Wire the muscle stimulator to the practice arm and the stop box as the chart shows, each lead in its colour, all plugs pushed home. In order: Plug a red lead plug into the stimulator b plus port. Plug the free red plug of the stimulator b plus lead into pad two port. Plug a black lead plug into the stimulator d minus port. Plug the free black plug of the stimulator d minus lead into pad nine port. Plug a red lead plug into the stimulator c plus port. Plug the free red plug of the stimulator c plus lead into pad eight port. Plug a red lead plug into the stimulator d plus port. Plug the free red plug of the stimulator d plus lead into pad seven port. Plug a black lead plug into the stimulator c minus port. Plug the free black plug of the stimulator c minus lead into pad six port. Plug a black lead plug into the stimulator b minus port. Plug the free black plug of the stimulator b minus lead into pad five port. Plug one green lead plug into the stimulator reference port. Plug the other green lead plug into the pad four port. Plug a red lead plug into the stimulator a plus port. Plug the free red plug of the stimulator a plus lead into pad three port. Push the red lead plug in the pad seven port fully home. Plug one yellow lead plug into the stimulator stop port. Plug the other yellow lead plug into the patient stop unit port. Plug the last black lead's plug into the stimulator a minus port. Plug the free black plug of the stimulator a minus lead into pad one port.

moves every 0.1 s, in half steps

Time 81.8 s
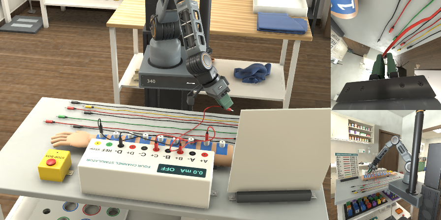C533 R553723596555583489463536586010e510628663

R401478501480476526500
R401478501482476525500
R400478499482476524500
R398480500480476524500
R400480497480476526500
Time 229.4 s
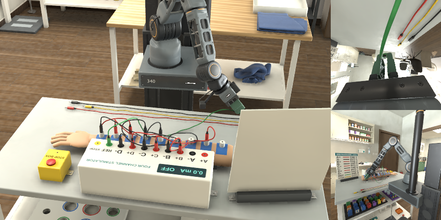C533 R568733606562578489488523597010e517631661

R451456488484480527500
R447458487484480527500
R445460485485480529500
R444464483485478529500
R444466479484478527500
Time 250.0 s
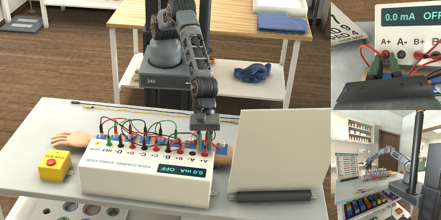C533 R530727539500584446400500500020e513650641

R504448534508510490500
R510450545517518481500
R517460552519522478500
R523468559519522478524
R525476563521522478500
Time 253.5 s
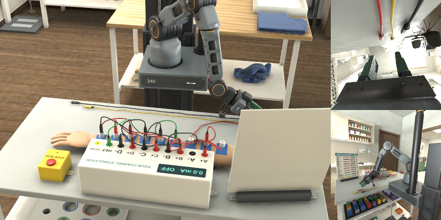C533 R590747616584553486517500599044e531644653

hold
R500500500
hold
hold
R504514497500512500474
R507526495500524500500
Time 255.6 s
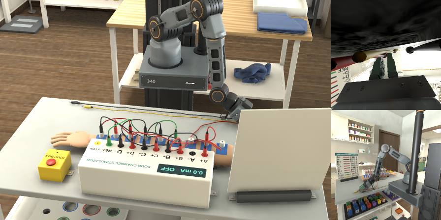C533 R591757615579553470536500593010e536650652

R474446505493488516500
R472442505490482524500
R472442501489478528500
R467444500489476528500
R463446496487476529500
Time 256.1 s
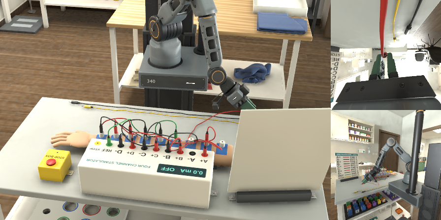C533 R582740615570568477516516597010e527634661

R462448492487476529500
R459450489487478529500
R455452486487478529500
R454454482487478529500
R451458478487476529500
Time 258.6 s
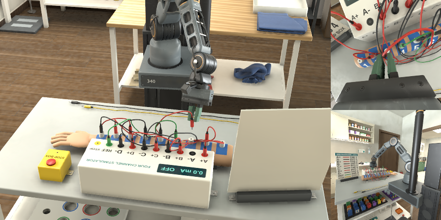C533 R521722567482585451406501535010e512631659

R494540489
R499524494
R500512498
hold
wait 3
R500502500
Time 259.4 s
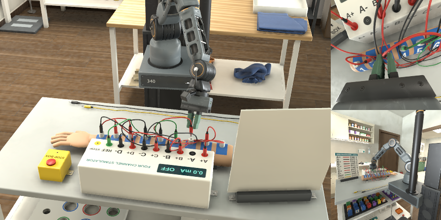C533 R521727566482585450406500535010e512634656

R500506500
R500510502
R500512502
R502512500
R500510500
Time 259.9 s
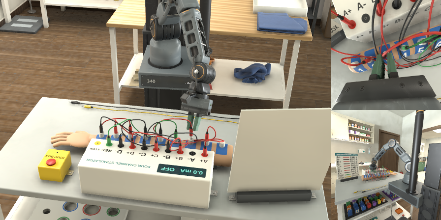C533 R521729566482585450406500535010e513635655

R500510500
R500512502
R500516500
R500516500
R500516500
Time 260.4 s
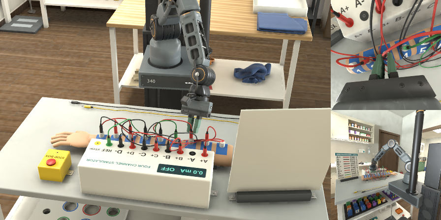C533 R521732566482584449406500535010e513636654

R500516500
R500520500
R498524500
R498528502
R498532502
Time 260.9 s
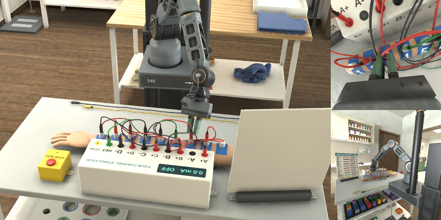C533 R521733566482584448406501534011e514636653

R500496498502500500500
hold
hold
hold
hold
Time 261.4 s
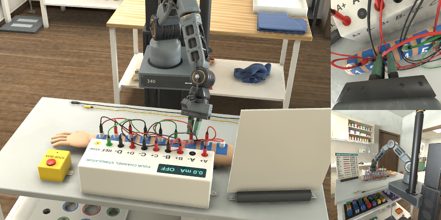C533 R521734566482585450406500535010e513637653

hold
R500492500500500500500
R500490500
hold
hold
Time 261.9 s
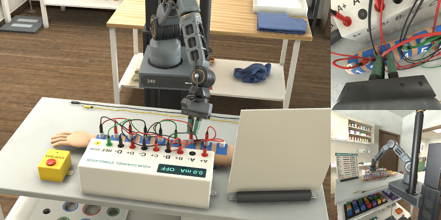C533 R521733566482585450406500535010e513636653

hold
hold
hold
R498504502
R498510502
R498514502
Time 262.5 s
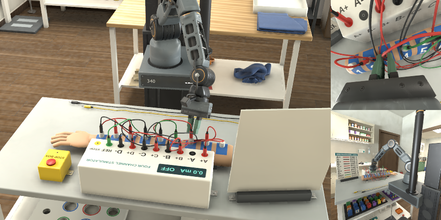C533 R521732566482584449406501534010e513636653

R499516504
R499518504
hold
R499518506
hold
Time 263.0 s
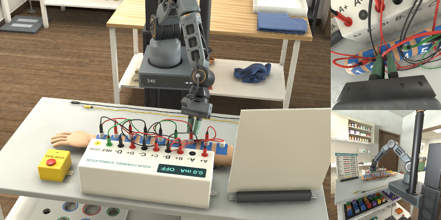C533 R521733566482583448406501534010e513636653

R499518506
R499518504
R499516504
hold
R499516504
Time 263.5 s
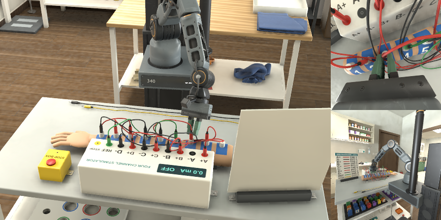C533 R521734566482584448406501534010e514637653

hold
hold
R500500502502500500500
R499500504504500499500
hold
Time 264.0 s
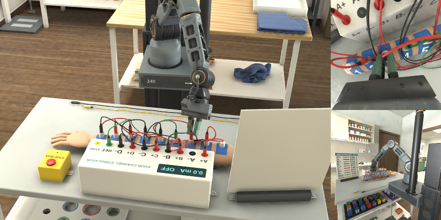C533 R521734566482584449406501534010e513636653

hold
hold
R499500504502500502510
hold
hold
hold
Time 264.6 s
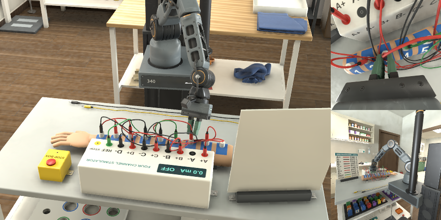C533 R521734566482584450406500534010e513636653

R498500502500500500500
hold
R501488504
R504468510
R501442516500502500500
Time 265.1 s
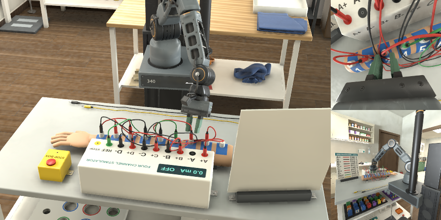C533 R522731567482584450406500534020e513634655

R496422521500504500500
R478416526500506500500
R454424528502508500500
R432442526502508500500
R416462521502508500500
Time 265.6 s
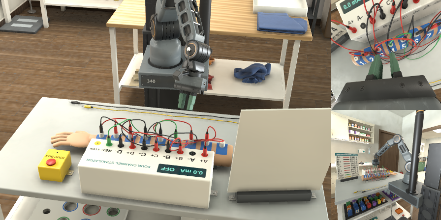C533 R513711574479585451408500539020e507624669

R405478517500508502500
R401490515500508502500
R403500513502506500500
R402508509502506500500
R404518507500508502500
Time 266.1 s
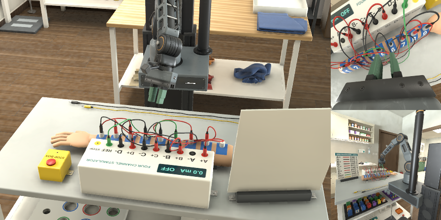C533 R486709578476585453411500545020e498621673

R407530504500508502500
R424542497500508500500
R449550489
R473546486
R490534490
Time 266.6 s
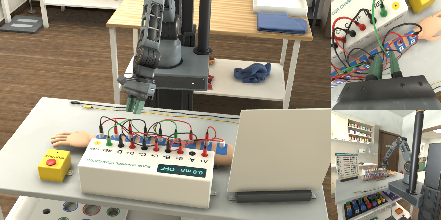C533 R469720577474585455413500549020e492625666

R497520494
R500508498
R500502500500502500500
hold
hold
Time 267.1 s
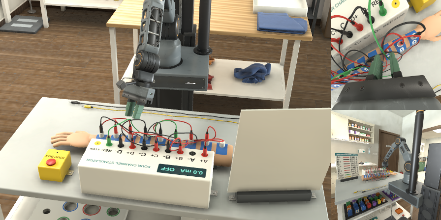C533 R469723576473585455413499550020e492627663

hold
R500508498
R497520496
R497532496
R497538496
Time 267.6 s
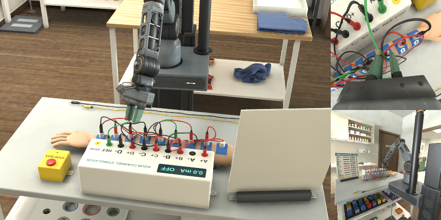C533 R468728576473585455413500550020e492628661

R497536496498498500500
R498530498
R500520500500500500497
R500516500
hold
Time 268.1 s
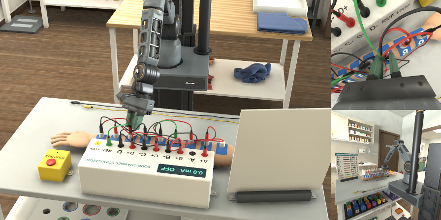C533 R468734575474585454413500550017e491631657

hold
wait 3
R500500500500500500503
hold
hold
R498502500500500500482
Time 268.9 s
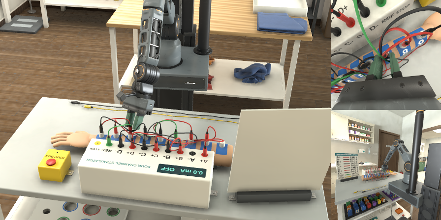C533 R468733575474585454413500550020e491631657

hold
R500500500
hold
hold
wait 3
R500502500
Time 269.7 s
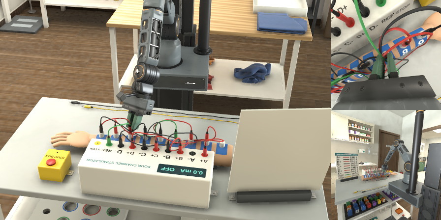C533 R468734575474585454413500550010e491631657

R500508500
R498514502
R498518502
hold
R499516504
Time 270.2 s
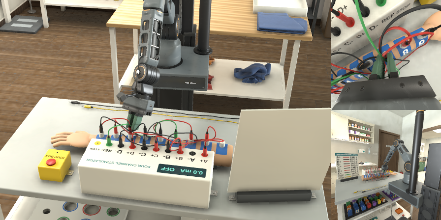C533 R468734575473584453413500549010e491632657

hold
R499518504
hold
R499520504
hold
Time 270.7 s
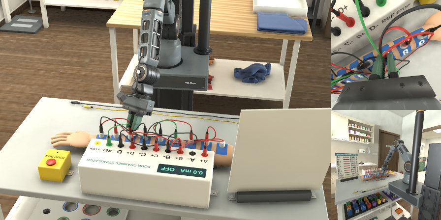C533 R468734575473584452413500549010e491632657

hold
R498500500502500500500
R499500504504500499500
hold
hold
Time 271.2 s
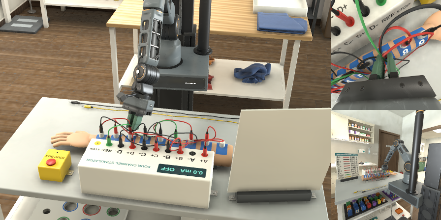C533 R468734575474584453413500549010e491632657

hold
R498500502502502500510
hold
hold
hold
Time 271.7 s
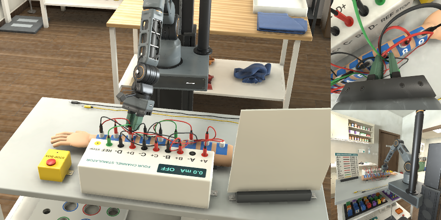C533 R468734575474585454413500550020e491631657

hold
hold
R503488506
R509466515
R514454522502502498500
